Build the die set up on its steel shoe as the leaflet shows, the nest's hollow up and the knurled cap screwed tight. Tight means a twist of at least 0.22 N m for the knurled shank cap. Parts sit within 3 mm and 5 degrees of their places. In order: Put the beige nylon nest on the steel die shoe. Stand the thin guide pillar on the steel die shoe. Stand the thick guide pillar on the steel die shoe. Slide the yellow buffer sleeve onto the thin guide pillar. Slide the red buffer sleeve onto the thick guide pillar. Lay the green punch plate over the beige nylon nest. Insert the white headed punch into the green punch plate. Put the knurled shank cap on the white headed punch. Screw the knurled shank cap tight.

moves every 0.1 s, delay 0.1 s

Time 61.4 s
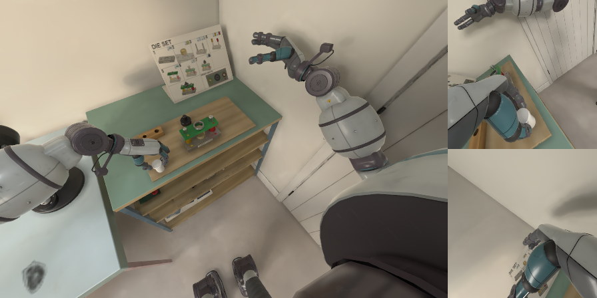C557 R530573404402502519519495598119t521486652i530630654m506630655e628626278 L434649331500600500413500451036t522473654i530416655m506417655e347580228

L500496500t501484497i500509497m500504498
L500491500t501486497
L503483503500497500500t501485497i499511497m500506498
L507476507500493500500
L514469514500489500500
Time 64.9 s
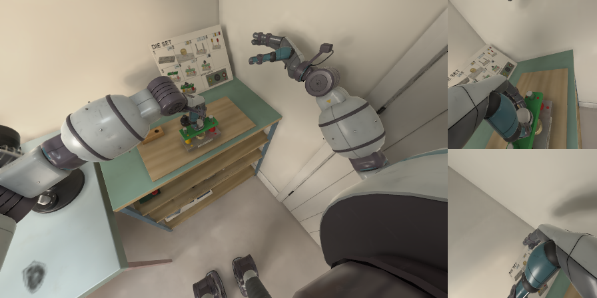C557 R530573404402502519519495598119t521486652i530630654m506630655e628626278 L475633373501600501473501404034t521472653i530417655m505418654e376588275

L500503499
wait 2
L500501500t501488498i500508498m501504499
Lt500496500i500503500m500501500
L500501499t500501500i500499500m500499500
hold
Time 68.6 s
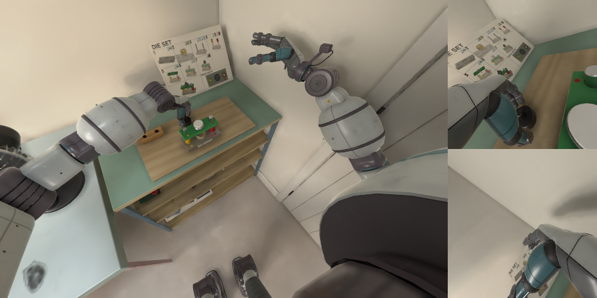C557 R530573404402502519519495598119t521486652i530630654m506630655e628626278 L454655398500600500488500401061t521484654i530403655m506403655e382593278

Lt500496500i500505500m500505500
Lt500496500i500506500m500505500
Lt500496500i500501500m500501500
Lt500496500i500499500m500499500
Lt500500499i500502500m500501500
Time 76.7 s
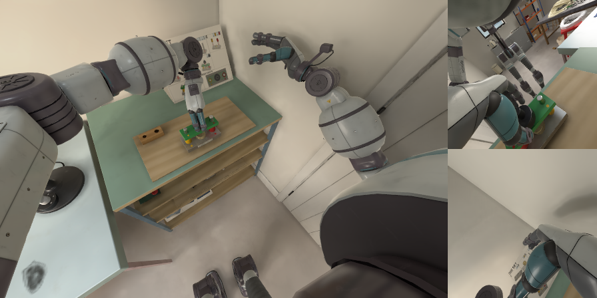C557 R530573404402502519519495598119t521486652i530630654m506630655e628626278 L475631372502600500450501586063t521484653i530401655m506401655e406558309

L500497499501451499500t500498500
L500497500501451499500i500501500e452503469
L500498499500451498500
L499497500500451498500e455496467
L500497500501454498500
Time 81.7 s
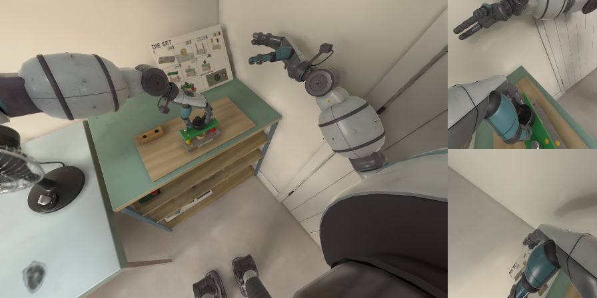C557 R530573404402502519519495598119t521486652i530630654m506630655e629626278 L475632372500600500405500468047t522477653i530408654m506410654e374544288

L500499501500532500500
L500499500500538500500e522525517
L500500500500543500500
L501500501500547501500e539511529
L501500501499548501500
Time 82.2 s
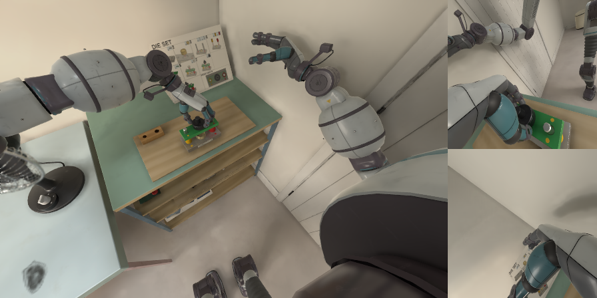C557 R530573404402502519519495598119t521486652i530630654m506630655e628626278 L475632372501600501406501534047t522477653i530408654m506410654e386556297

L501500501499549502500e548499532
L501500500499549502500
L501500500500549502500e547492527
L501500500500549502500
L501500500500549503500e541487520
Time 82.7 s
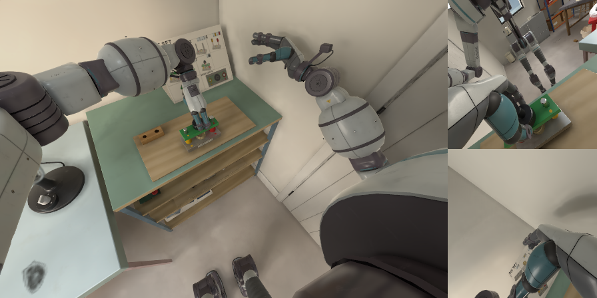C557 R530573404402502519519495598119t521486652i530630654m506630655e628626278 L475632372502600501468500595047t523477653i530408654m506410654e409554311

L501500500500542503500
L500500501500534503500
L500500501500521502500
hold
L500500500501502502500t499483497
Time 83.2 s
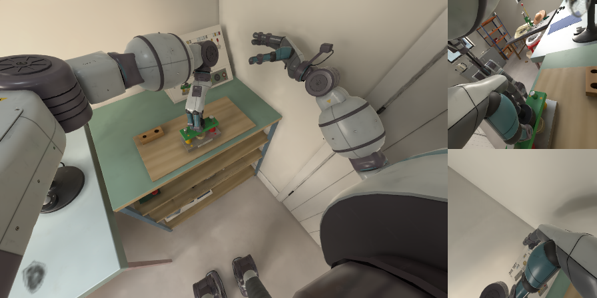C557 R530573404402502519519495598119t521486652i530630654m506630655e628626278 L475632372501600499519500598047t523477653i530408654m506410654e418551315

hold
hold
L500500500500501501500t500485498i499511499m500503499
L500500500500502500500t500494500i500504500m500501500e502495501
L500500500500502500500t500501500i500500499m501500500e501495501
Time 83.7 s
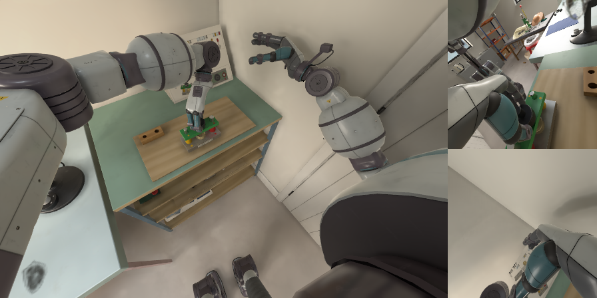C557 R530573404402502519519495598119t521486652i530630654m506630655e628626278 L475632372500600500521500598048t522477653i530408655m506410654e419550315

L500500500500499500500i500500499m500499500
L499499500500487500500i500499500
L499498501500473500500t500500499m500499500
L499499500500462500500t500502500i500498500m500497500e478508490
L499499500500455500500t500506500i500495500m500493500
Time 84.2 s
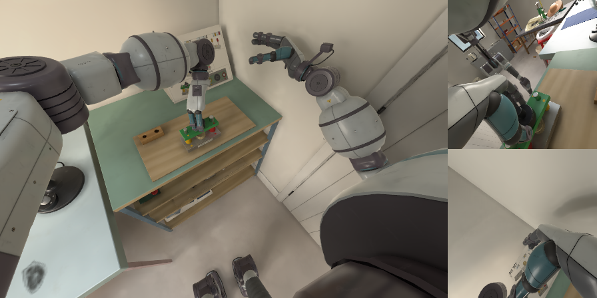C557 R530573404402502519519495598119t521486652i530630654m506630655e628626278 L475631372499600500487500599052t522479653i531406655m506408654e414552313

L498498500500451499500t500504500m500493500e461507481
L498498499500450499500i499497500
L498497500500451499500t499500500e453504473
L499499499500451498500
L499498500501451498500e452497468
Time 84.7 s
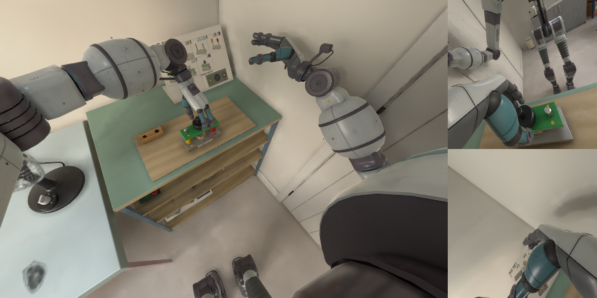C557 R530573404402502519519495598119t521486652i530630654m506630655e628626278 L475631372498600499414498551062t521483653i530401655m506401654e392555302

L499497500501451498500
L500497499501454498500e462485471
L500499499501458498500
L500497500502464498500e478474483
L501500499501470498500
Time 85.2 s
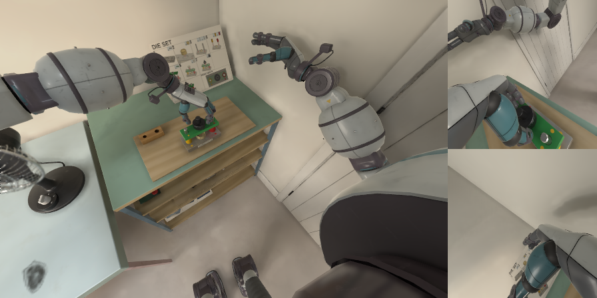C557 R530573404402502519519495598119t521486652i530630654m506630655e628626278 L475630372499600499405499468062t521483653i530401655m506401654e375545290

L501500499501474499500
L500501500501475499500
L500500500501476499500
L500501499501477500500e500482499
L500500499500478500500e495505495
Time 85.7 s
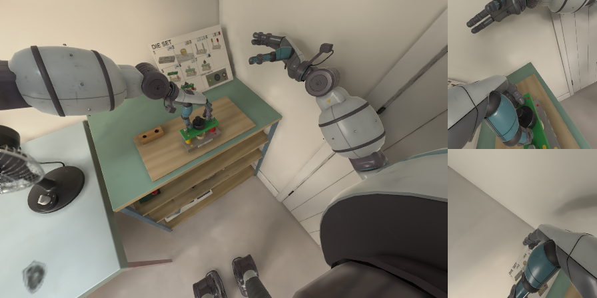C557 R530573404402502519519495598119t521486652i530630654m506630655e628626278 L475630372500600500428500430062t521483653i530401655m506401654e374532288

L500501499500477500500e491529492
L499502499501474501500e491544490
L499502500501469501500
L499500501501464501500
L501501501501459501500
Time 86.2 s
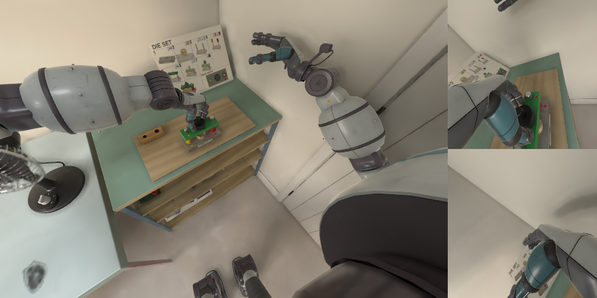C557 R530573404402502519519495598119t521486652i530630654m506630655e628626278 L475631372501600499477499403062t521483653i530401655m506401654e372549286

L502502500501454501500e521524518
L501502500500452501500
L501502500500452502500e536518527
L501501500500458502500e536507527
L501501500500466502500e532502524
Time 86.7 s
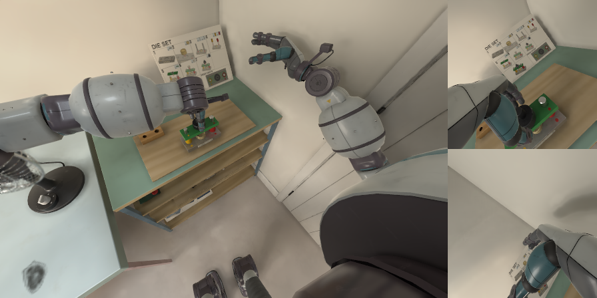C557 R530573404402502519519494598119t521486652i530630654m506630655e628626278 L475631372502600501551499414062t521483653i530401655m506401654e385559296

L500502499499479502500
hold
hold
hold
L500501500500500501500t500498500i500501500m500501500
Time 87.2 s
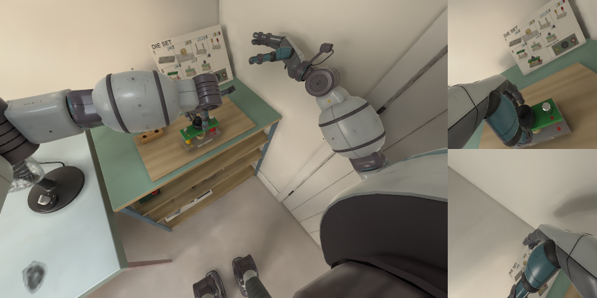C557 R530573404402502519519495598119t521486652i530630654m506630655e628626278 L475631372500600500566500425062t521483653i530401655m506401654e390560300

L501502500t500495500i500505500m500505500
Lt500492500i500508500m500508500
Lt500490500i500510500m500510500
Lt500497500i501500500m500505500
L500500500500502500500i500502500m500500499
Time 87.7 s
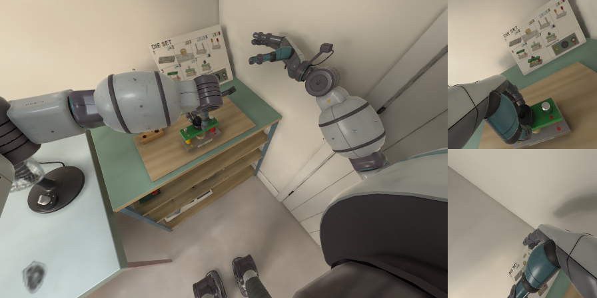C557 R530573404402502519519495598119t521486652i530630654m506630655e628626278 L475632372500600500566500425049t521477653i530406655m506409655e391560300

L500500500500512500500t500493499i500506499m500501499
L500500500500524500500t501486498i500511498m500504499e480488488
L499500500500536500500t501485498i500511498m500505499
L499500500500545499500t501483497i499512498m500506499e466482475
L499500499500549499500
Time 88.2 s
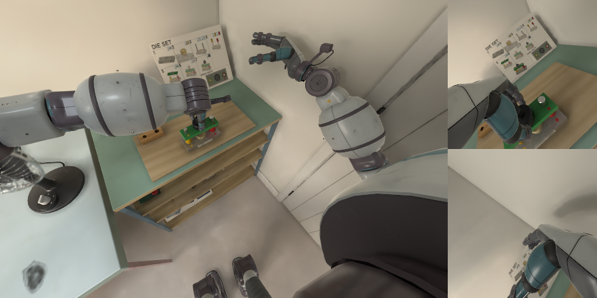C557 R530573404402502519519495598119t521486652i530630654m506630655e628626278 L475632372499600500522500402047t521476653i530408654m505410654e380554293

L499500499500548499500e471480477
L499499500500544498500
L500500500500539498500e487478489
L500500500500535498500e496471497
L500499500500530499500
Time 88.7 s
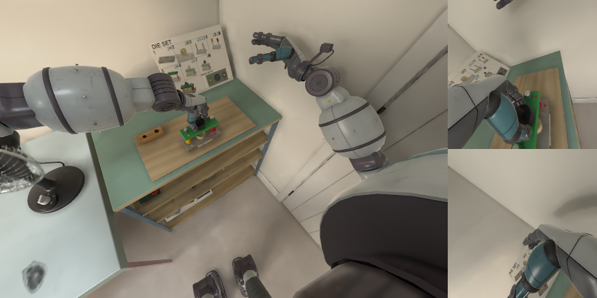C557 R530573404402502519519494598119t521486652i530630654m506630655e628626278 L475632372499600500443500418047t521476653i529408655m505410654e372541287

L500499500499526499500e504478504
L500499501499525499500
L500499501500524499500e503499503
L500499500500524499500e502511502
L500499500499524499500
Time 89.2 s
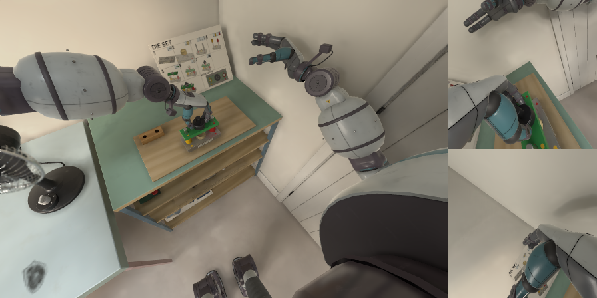C557 R530573404402502519519495598119t521486652i530630654m506630655e628626278 L475632372499600501415500448047t521476653i529408655m505410655e373538288

L500499500499524499500
L500500500500526500500e507526505
L500500500500532500500
L500500500499538500500
L501500500499543501500e530518524
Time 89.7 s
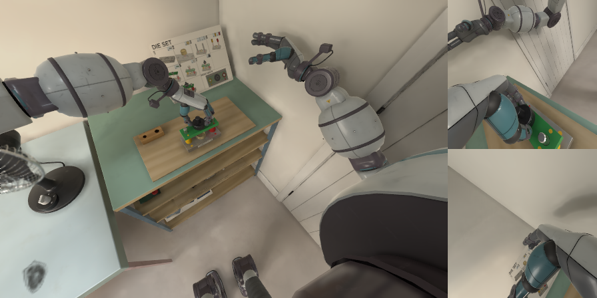C557 R530573404402502519519495598119t521486652i530630654m506630655e628626278 L475632372501600501400500508047t521476653i529408655m505410655e379553292

L501500501500546501500
L501500501499548501500e544505531
L501500500499549501500
L502500500499549502500e549495530
L502500500500549502500
